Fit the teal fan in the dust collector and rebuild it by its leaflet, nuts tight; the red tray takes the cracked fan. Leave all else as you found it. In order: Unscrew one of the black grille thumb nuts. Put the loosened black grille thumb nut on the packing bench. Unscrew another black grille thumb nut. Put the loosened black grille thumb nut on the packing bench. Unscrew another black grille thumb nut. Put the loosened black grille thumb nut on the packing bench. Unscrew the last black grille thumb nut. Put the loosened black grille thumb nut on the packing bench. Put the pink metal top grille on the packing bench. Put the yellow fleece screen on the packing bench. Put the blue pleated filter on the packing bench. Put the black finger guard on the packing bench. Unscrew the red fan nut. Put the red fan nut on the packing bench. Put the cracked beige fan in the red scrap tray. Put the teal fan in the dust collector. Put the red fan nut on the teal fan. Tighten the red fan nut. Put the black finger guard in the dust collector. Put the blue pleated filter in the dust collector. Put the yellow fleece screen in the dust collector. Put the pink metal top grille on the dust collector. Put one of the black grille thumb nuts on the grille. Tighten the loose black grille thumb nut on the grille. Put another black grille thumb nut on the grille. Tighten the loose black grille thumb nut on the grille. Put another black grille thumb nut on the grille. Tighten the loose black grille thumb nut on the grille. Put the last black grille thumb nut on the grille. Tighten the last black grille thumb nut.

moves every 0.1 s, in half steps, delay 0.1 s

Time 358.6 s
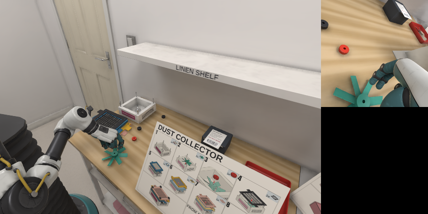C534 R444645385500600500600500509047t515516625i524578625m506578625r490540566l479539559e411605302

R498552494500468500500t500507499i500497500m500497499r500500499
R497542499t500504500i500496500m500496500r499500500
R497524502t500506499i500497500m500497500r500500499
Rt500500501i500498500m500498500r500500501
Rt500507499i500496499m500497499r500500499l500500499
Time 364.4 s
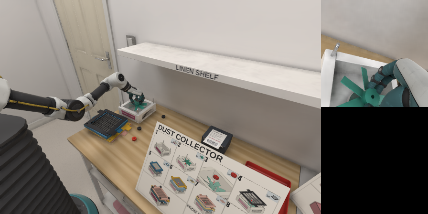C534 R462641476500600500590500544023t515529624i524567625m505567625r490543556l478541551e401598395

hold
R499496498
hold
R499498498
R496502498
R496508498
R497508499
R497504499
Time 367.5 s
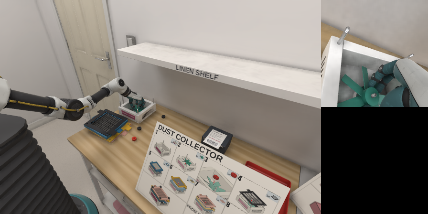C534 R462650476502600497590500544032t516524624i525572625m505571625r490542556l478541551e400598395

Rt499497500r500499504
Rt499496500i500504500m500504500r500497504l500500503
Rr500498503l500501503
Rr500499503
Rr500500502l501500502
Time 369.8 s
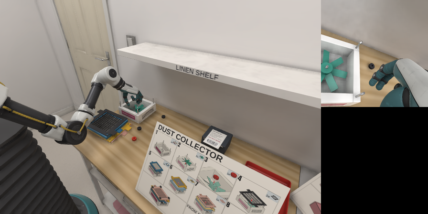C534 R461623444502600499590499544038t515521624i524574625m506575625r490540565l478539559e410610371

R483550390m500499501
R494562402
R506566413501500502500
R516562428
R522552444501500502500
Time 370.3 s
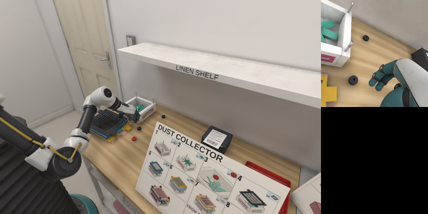C534 R460638419501600500590499544040t515519624i524574625m506574626r490540566l478539559e419611334

R521540459
R517530472
R508514487
hold
R498498501
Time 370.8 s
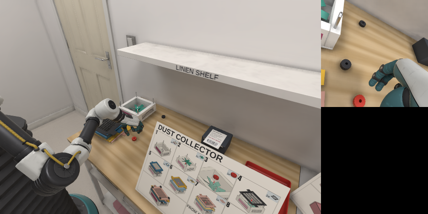C534 R465646411500600500590500544040t515519624i524574625m506574626r490540566l478539559e426603320

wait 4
R499498503
hold
hold
hold
R494520502
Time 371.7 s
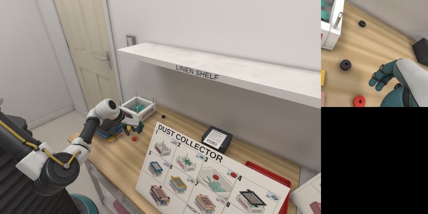C534 R465646411500600500590500544040t515519624i524574625m506574626r490540566l478539559e426603320

R492542503t500501500m500499500
R492552503t500507499i500497500m500496499r500500499
R496542501500500500500t500501500i500499500m500499500r500500499
R498524501i500499500r500501500
R498506501t500498500r500500501
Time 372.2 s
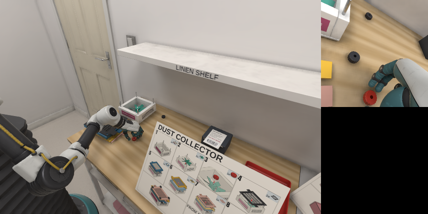C534 R464656411500600500590500544034t515523624i524572625m506572625r490540566l478539559e419609322

Rt500499500
Rm500499500
Rt500506499i500497500m500497499r500500499
Rt500502500m500498500
Rt501507499i500496500m500496499
Rt500502500i500497500m500497500
Rt500504499m500497499
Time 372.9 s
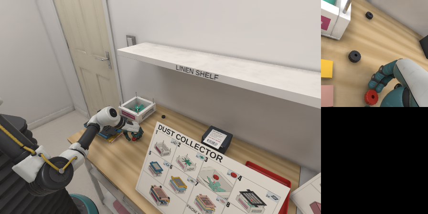C534 R464657411500600500590500544030t515525624i524570625m506570625r490540566l479539559e418609323

Rt500499501m500499500
Rt500505499i500497499m500498499
Rt500501501i500498500m501498501
Rt500504500i500497500m500498500
Rt501510498i499495499m500495499r500500497l500500498
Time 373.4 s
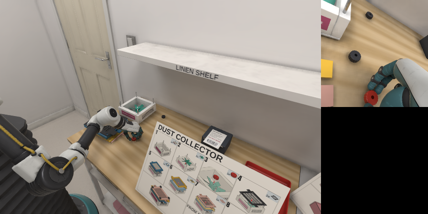C534 R464657411500600500590500544022t515529624i524566625m506567625r490540566l478539559e418609323

Rt502518494i499491497m500492496l501500497
Rr500500497
Rt501517494i499490497m500489496r500500497l501501498
Rr500500497l501500498
Ri498491498l500500498
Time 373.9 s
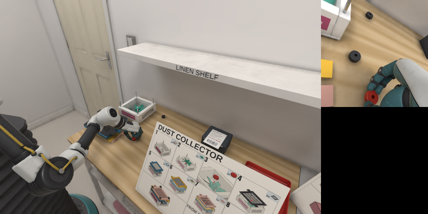C534 R464657411500600500590500544018t516532623i524563624m507566624r490540562l479540556e418609323

Rr500500497l500500498
hold
Rr500501497l500501498
hold
hold
R498472501r499501499l500501498
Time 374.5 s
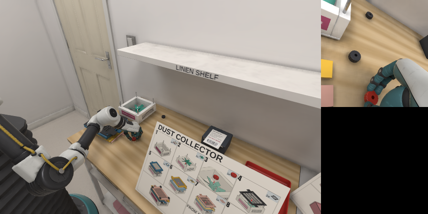C534 R464657411500600500590500544017t516531623i523563625m507565624r490541558l479541553e418609323

R502446506500498500500
R508432526500488500500
R516432552500476500500r500502499
R527428578500462500500
R533422594498450501500
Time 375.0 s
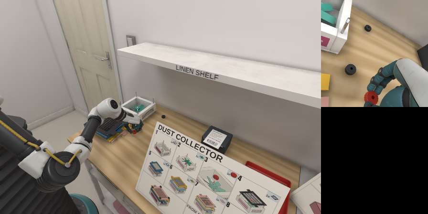C534 R466645416500600500586500552017t516531623i523563625m507565624r490542556l478542551e425605325

R533416601500440500500
R528416605500434500500
R516428605502430499500
R503442607502430499500
R489466602502436499500
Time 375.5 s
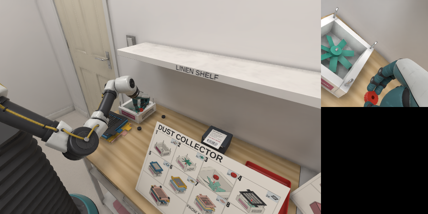C534 R473626442500600499548501588017t516531623i523563625m507565624r490543556l478542551e433599349

R481484593500448500500
R473500581500458500500
R470506574502464499500t500517494m499491497
R471512564502472499500
R473514557502478499500
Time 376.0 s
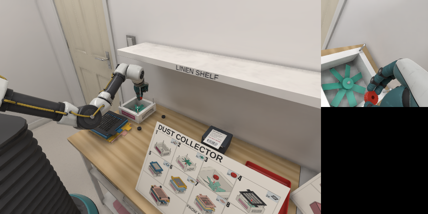C534 R469623466499600499504501600017t516531623i523563625m506565625r490543556l478542551e426594378

R477518547502482499500
R480526538502486499500
R486542522502492499500
R491556508
R496556498
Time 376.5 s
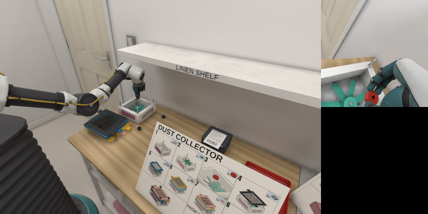C534 R464630477500600500489500599017t515532623i523563625m506565625r490543556l478542551e421588391

R498544497500500500500
R498524497
hold
hold
hold
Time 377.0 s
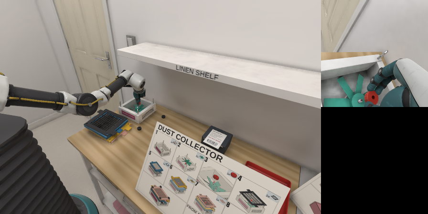C534 R464640477500600500489500599017t515532623i523563625m506565625r490543556l478542551e419589391

hold
hold
R498494497
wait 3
R489500491
R481506486
R485510489
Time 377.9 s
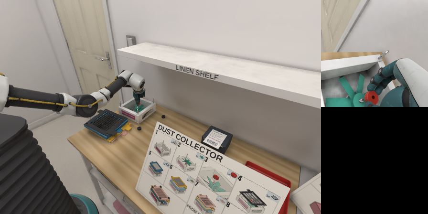C534 R464640477500600500489500599017t515532623i523563625m506565625r490543556l478542551e419590390

R492506496
R496504498
R496506498
R496508498
R496510498
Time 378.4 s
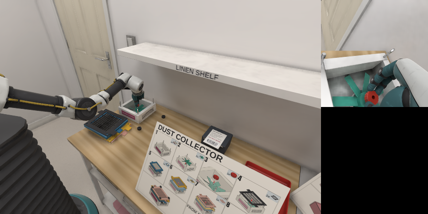C534 R462643476500600500489500599017t515532623i523563625m506565625r490543556l478542551e418593388

R498508497
Rt501516495m500489496
R498496497
hold
hold
R496496498499534498500t502519493i499491497m500488495
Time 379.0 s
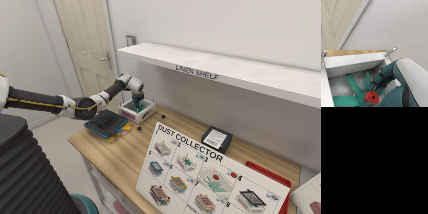C534 R462645476500600500489500599017t514532623i523563625m506565625r490543556l478542551e418593389

R496498498499568498500t502520493i499490497m500487495
R496496498502588499500
R496496498502592499500t502520493
R497498499499598498500
R497498499499598498500
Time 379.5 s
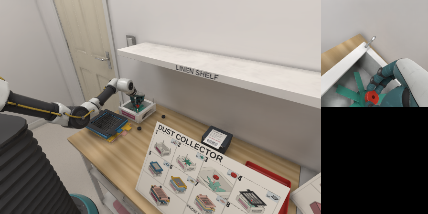C534 R462645476500600501543499591017t514532623i524562625m506566625r490543556l478542551e410601386

R497496499499600498500
R497496499499596498500
R499496498499592498500
R498496497499582498500t502514496i499493498m499490497
R498496497500552500500t500504499i500498499m500497499
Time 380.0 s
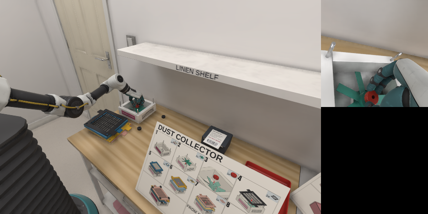C534 R462645477500600501598500521017t514532623i524562625m506566625r490543556l478542551e399596398

R497496495498514501500t500499500i500501500m500501500
R497496492498470501500t500497500i500504500m500504500
R497496492500440500500t500496500i500504500m500504500
R499496491500422500500
R499496496500410500500t499498500m500501500
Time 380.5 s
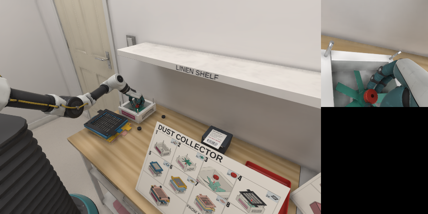C534 R462645476500600500596500527024t515529624i525567625m506569625r490543556l478542551e399596398

R499496498500402500500i499500500
R499496498500402500500
R499494498502402499500
R500492500502404499500t501503501i499500500m500495500r500497510l501497509
R500492500501408502500
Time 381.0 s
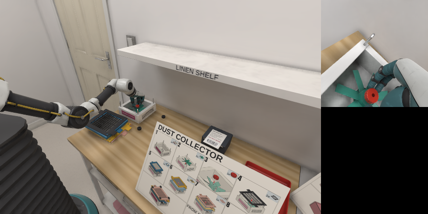C534 R462646475501600499538500592027t514527624i524569625m506570625r490543556l478541551e409601386

R500492500501416502500m500495500
R499492498503442501500t501501499i500499500m500499499
R496492498503478501500t501508497i500495499m500496498r500500499l500501499
R496494498501524502500t502515495i500492498m500493497r500500497l501500497
R496494498500560500500t501509498i500496499m500495498
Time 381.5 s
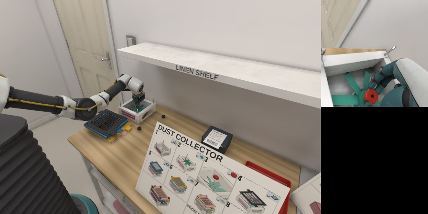C534 R463645476501600500492500600020t515531623i523567625m506566625r490540565l479539559e418593388

R494494499500582500500t501510497i499495499m500494498r500500497l501500497
R494494499502592499500t502512496i499494498m500492497r500500497
R496494501502596499500t503515495i499492498m500490496l500500497
R496494501500598500500t503517494i499491497m500489495r500500497l500500498
R496494501499600498500t503519493i498490497m499488495l500500498
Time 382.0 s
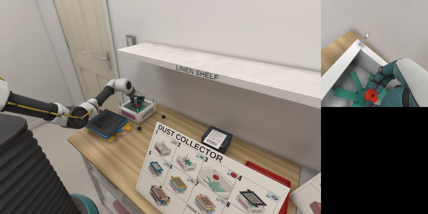C534 R462645476499600500562500579018t515533623i524566625m506566625r490540561l479539555e408602386

R497494499499598498500r500501497l500501498
R497492499501596497500i498490497
R497492499501588497500t502514495i499492498m500491497
R497492499499556498500t500505498i500497499m500498499r500500501l500500501
R499492498499518498500t500499500i500501500m500502500r500499501l500499501
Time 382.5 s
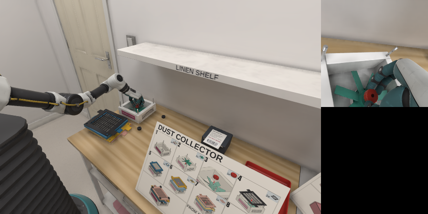C534 R462646476500600501599500515018t515533623i524566625m506565624r490541558l479540552e399594400

R498492497499474498500t500497500i500503500m500504500
R499494496500442500500t500498500i500503500
R499496496500422500500
R501496497500410500500m500499500
R499496498500404500500t500497500i500499500m500499500r500500502l501500502
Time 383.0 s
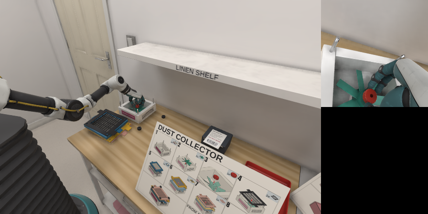C534 R462645476500600500592500539024t515530623i524569625m506569625r490540559l478539553e400598395

R499496498500402500500t500495501i500500501m500500501l501500503
R499496498500402500500r500501504
R499496498501406502500t500502501i500497500m501496500r500501506l500500505
R499494498501410502500i500495500m501495500
R499494498501414502500t500505500i500495500m500494500
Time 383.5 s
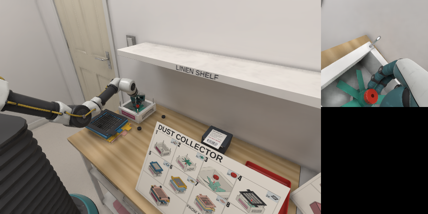C534 R462645476501600499524500597026t515527624i524568625m506568625r491540564l479539558e412600386

R497494499501440502500t500501500i499500500m500499500
R496494498t500507498i499497499m500497498r500500499l500501499
R495494496501520502500t501516495i499493497m500493496r500500497l500500497
R495496496501558502500t502524491i499488496m499489495l501500497
R496496498500580500500t503521492r500500497l501500497
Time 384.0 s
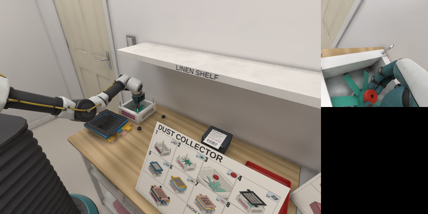C534 R463645476500600500501500600018t514532624i524565625m506565625r491541564l479539558e417594388

R494494499500590500500t504521492i498488497m499487495r499500497l501501497
R496494501500594500500m500487495
R496494501502598499500r500500497l500500498
R496494501499600498500i498488496r500501497l500500498
R496494501499598498500
